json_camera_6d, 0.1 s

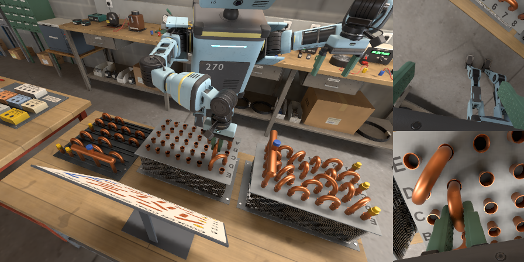R 78 65 706, -4 74 67, -94 -26 22, 14. L 495 -217 664, -4 74 68, -100 -1 -6, 110. Base. Camera 705, 5 -74 -67
{"right": {"position": [0.078, 0.065, 0.706], "rotation": [-0.339, 0.622, -0.706, -0.940, -0.258, 0.225], "gripper": 0.014}, "left": {"position": [0.495, -0.217, 0.664], "rotation": [0.038, 0.677, -0.735, -0.998, -0.007, -0.057], "gripper": 0.110}, "base": [0.000, 0.000, 0.000]}

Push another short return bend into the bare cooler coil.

{"right": {"position": [0.078, 0.070, 0.711], "rotation": [-0.339, 0.622, -0.706, -0.940, -0.258, 0.224], "gripper": 0.000}, "left": {"position": [0.495, -0.217, 0.664], "rotation": [0.038, 0.677, -0.735, -0.998, -0.007, -0.057], "gripper": 0.110}, "base": [0.000, 0.000, 0.000]}
